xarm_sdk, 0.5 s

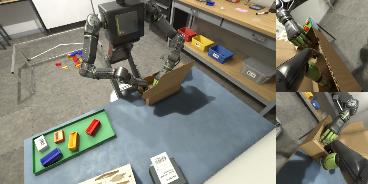R 505 -113 48, 27 2 -96, -4 100 1, 4, tips 17 41 122, 21 59 125, 4 60 124, -12 61 120, -27 60 109. L 486 48 13, 23 -1 -97, -3 100 -2, 96, tips 13 13 123, 20 -106 124, 2 -107 125, -13 -107 121, -28 -104 103. Base. Camera 1061 -405 760, -61 29 -74, 47 88 -4
right.set_servo_cartesian([505.4, -113.2, 48.2, 179.4, 15.7, -177.6])
right.set_gripper_position(32)
right.move_thumb(16.8, 41.0, 122.1)
right.move_index(21.2, 59.2, 124.6)
right.move_middle(4.5, 60.0, 124.4)
right.move_ring(-11.9, 60.9, 120.5)
right.move_little(-27.3, 60.2, 108.9)
left.set_servo_cartesian([485.6, 48.3, 13.0, -178.9, 13.0, -177.7])
left.set_gripper_position(850)
left.move_thumb(12.9, 13.0, 122.6)
left.move_index(19.7, -106.3, 123.8)
left.move_middle(2.1, -106.9, 124.7)
left.move_ring(-12.7, -106.8, 121.4)
left.move_little(-27.5, -103.8, 102.5)
base.move(0.0, 0.0, 0.0)

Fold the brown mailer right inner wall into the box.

right.set_servo_cartesian([503.8, -112.1, 28.2, 164.1, 19.2, -177.8])
right.set_gripper_position(5)
right.move_thumb(19.7, 75.8, 101.2)
right.move_index(19.4, 37.9, 114.7)
right.move_middle(5.1, 48.7, 119.5)
right.move_ring(-12.0, 58.1, 119.6)
right.move_little(-26.6, 58.1, 108.9)
left.set_servo_cartesian([482.0, 50.4, 1.0, -180.3, 12.1, -178.4])
left.set_gripper_position(780)
left.move_thumb(14.7, 4.6, 125.7)
left.move_index(20.7, -103.3, 124.8)
left.move_middle(3.9, -104.0, 125.8)
left.move_ring(-12.7, -107.4, 121.5)
left.move_little(-27.8, -104.4, 102.4)
